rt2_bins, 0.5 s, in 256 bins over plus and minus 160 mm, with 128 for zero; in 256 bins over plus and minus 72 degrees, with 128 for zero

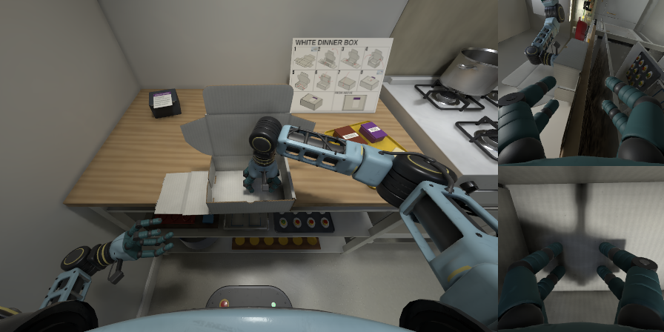R 447 -40 858, 0 0 -100, -3 100 0, 46, tips 19 -31 131, 19 31 131, -19 31 131, -19 -31 131. L 294 251 832, 32 -94 9, -17 -15 -97, 64, tips 19 40 131, 19 -40 131, -19 -40 131, -19 39 131. Base. Head 0 52. Camera 123 1 1373, 62 0 -79, 0 -100 0

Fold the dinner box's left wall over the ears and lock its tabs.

0 128 128 128 128 128 128 154 128 128 128 128 128 128 128 128 128 128 128 128 171 125 115 126 127 134 108 128 128 128 128 128 128 128 128 128 128 128 128 128 128 128 128 128
